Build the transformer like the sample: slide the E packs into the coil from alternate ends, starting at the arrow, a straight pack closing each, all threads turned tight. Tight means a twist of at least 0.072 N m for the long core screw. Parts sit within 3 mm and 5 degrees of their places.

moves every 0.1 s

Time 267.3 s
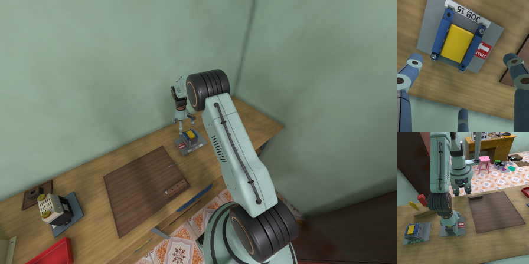C547 R474657407499600499410499457137t500424649i567539649m435538649e505552339

Rt500493497m494503497
Rt500504499i496497499m503498499
R500498500t500513500i491494500m510495500
R500497500t500514500i490494500m510494500
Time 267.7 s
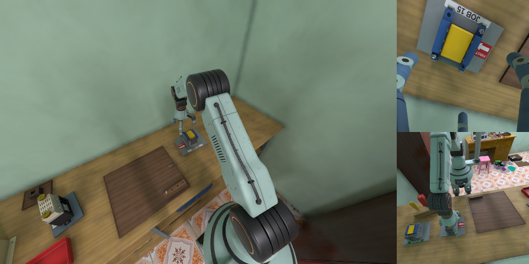C547 R474657407499600499410499457135t500424647i565538647m435538647e505552339

R499498498500502499500t500510499i491495499m509495499
R498501495500505499500t500506499i491495499m509495499
R497504490501509499500t500504500i490495500m510495500
R495507487501512499500t500505500i489494500m511494500
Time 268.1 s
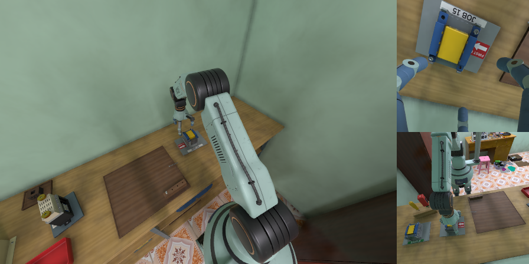C547 R473657405500600500407500464109t500435647i553531646m447531646e504551338

R494508483500515499500t500506500i489494500m511494500
R493509482500516500500t500508500i490494500m510494500
R494509482501516499500t500508500i490494497m510494497
R494509483501516499500t500509500i490494494m510494494
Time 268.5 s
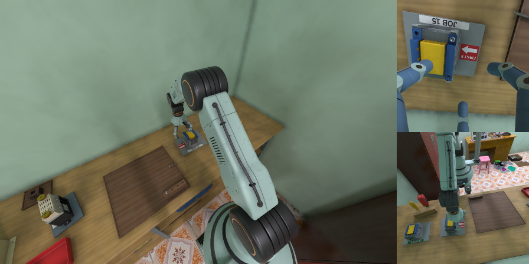C547 R470661398502600500401502486084t500444647i541523646m459524646e502549335

R493508482501516499500t500509500i490494490m510494490
R494508482500516499500t500509500i489494489m511493489
R494509482500516499500t500512494i490494492m510494492
R493509482501516499500t500512490i490495496m509494496
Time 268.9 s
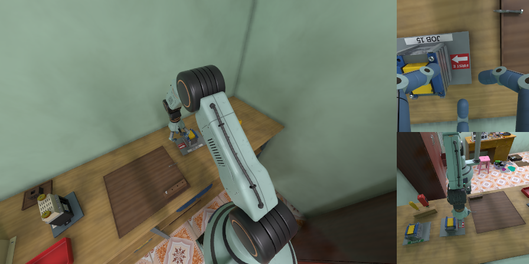C547 R468665390504600501401503510055t500456645i527516634m473515634e499547332

R493508483501516499500t500512488i492495499m508495499
R494508483501516500500t500511491i490494499m510495499
R494509482501516500500t500509496i495497500m505498500
R493509482501516499500t500507499i495497500m505498500
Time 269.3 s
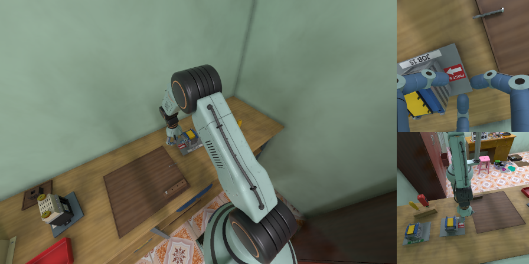C547 R465668382505600502406504534029t500471633i517510633m483510633e497546329

R493509482501516499500t500505500i498499500
R494509482501516499500t500504500
R494509482502517500500t500508500
R494509482502517500500m500499500
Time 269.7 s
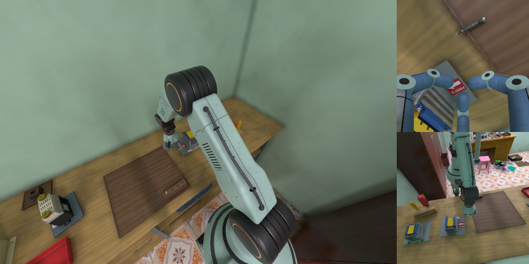C547 R463672375507600502417504556022t500478633i515509633m485509633e493546327

R493508482501516499500t500501499i499499499m501499499
R493508483501516499500t500501498i496498498m504497498
R494509482502516500500t500501500i499500500m500500499
R494509482502516500500i501500500m499501500
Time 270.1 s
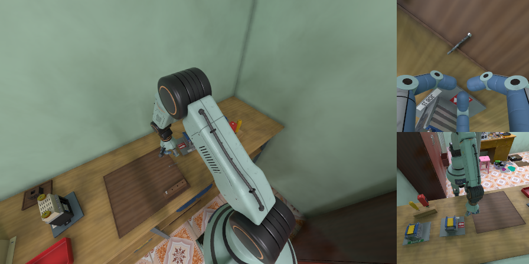C547 R460676367509600503434503575016t500482632i513508632m487507632e490546324

R494509482502516500500i502501501m498501501
R494509482501516499500t500501500
R494510483501515499500
R495512485502514500500
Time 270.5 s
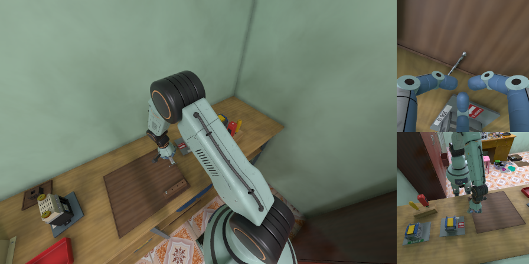C547 R457680359511599503453502588018t500483633i515508633m486508632e486547322

R496512489501510500500
R497510494500506500500
R499507498
hold
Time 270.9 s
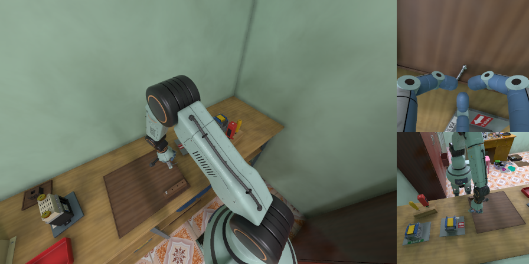C547 R456684356511599503463501593018t500483633i515508633m485508633e484550322

R500500500
hold
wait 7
R500503500501499500500
R500506499
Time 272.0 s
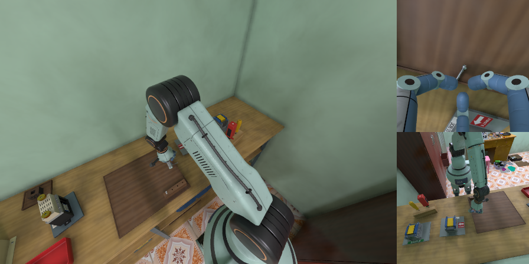C547 R456685356511599504462501592018t500483633i515508633m485508633e483550322

R500508499500498500500
R500510499500498500500
R500509499
R501507500500499500500
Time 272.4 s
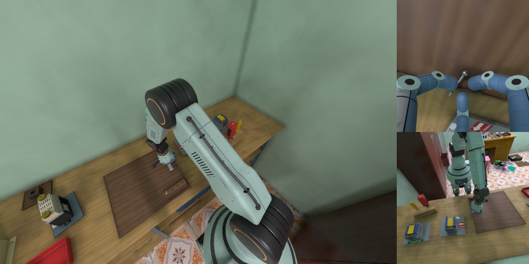C547 R456689356511599504460500592018t500483633i515508633m485508633e482552323

R501507501
R501508500
R500506500
R500503500
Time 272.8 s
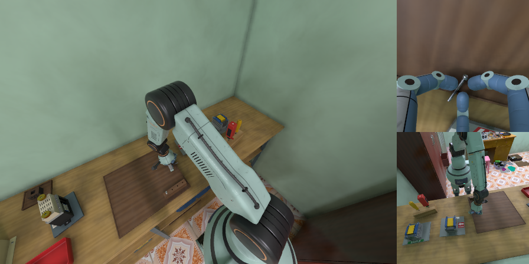C547 R456691356511599504459501591018t500483633i515508633m485508633e481554324

hold
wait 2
R500501500
hold
R500501500
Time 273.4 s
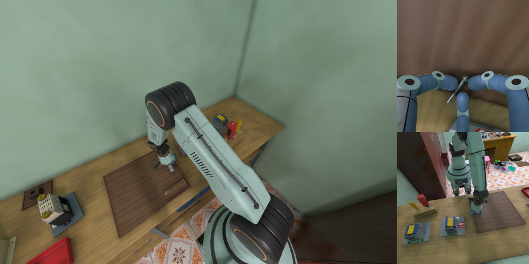C547 R457692356511599504459500591018t500483633i515508633m485508633e481555324

R500501500
hold
R500501500
hold
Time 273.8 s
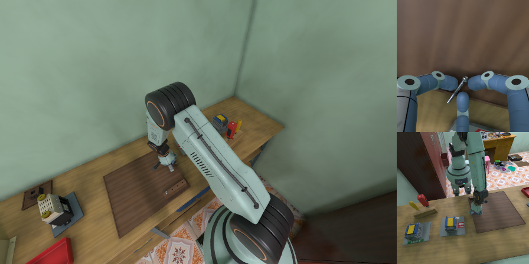C547 R457692356511599504459500591018t500483633i515508633m485508633e481555324

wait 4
R501501500
hold
R500501500
R500501500
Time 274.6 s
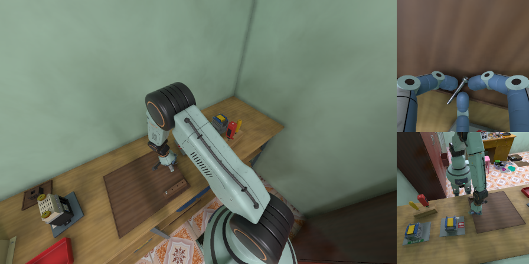C547 R457693356511599504459500591018t500483633i515508633m485508633e481555324

R500501500
hold
hold
R500501500
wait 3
Rt500505500i496498501m504498500
hold
Rt500505500i496498500m504498500
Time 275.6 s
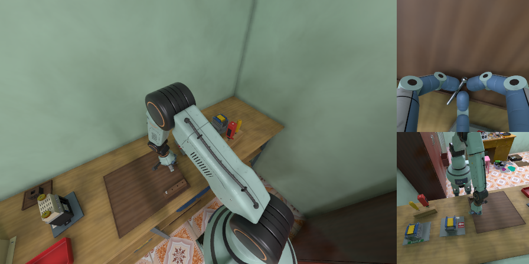C547 R457693356511599504459500591011t500487633i512507632m488507633e481556324

Rt500505500i496497500m504497500
Rt500500499i496497500m504497500
Rt500499500m504497500
R500501500i496497500m505497499
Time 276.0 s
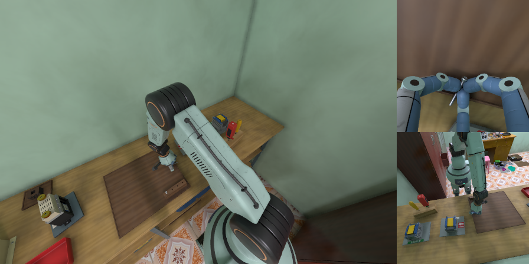C547 R457693356511599504459500591005t500488633i508505633m492505633e481556324

R500501500i496497500m505497500
Rt500503498i498499498m502498497
Rt500504497i496498496m504497495
hold
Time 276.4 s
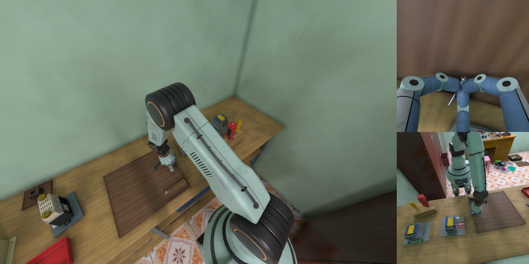C547 R457693356511599504459500591002t500488632i506503632m493504633e481556324

Rt500504498m505497497
hold
hold
R500501500
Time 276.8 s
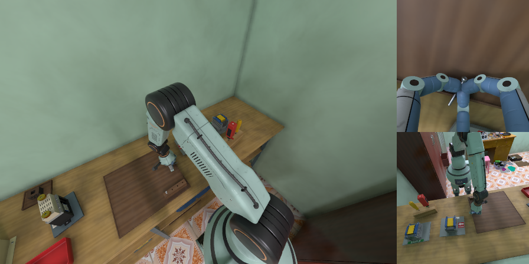C547 R457693356511599504459500591001t500489632i506503632m494504632e481556324

hold
hold
R500497500
R500493500
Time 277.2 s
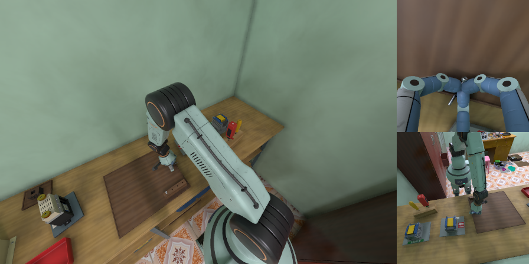C547 R457693356511599504459500591000t500489632i506503632m494504632e481555324

R500491500
R500491501
R500491501
R500491500
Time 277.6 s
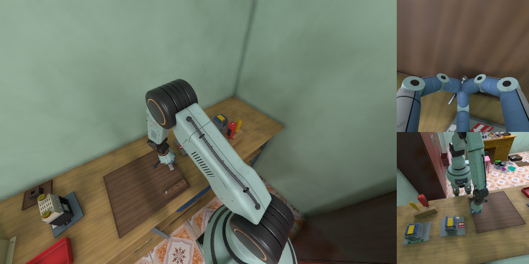C547 R457689356511599504459500591000t500489632i506503632m494504632e482552323

R499490500
R500491500
R500495500
hold
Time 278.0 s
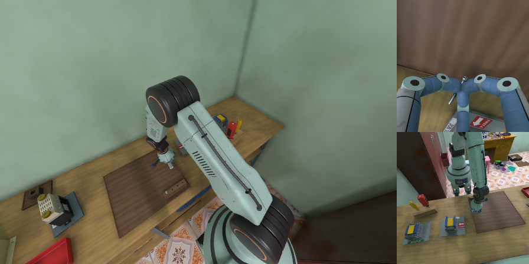C547 R457685356511599504459500591000t500489632i506503632m494504632e483550322

hold
R500496500
R500489500
R500473500500499500500
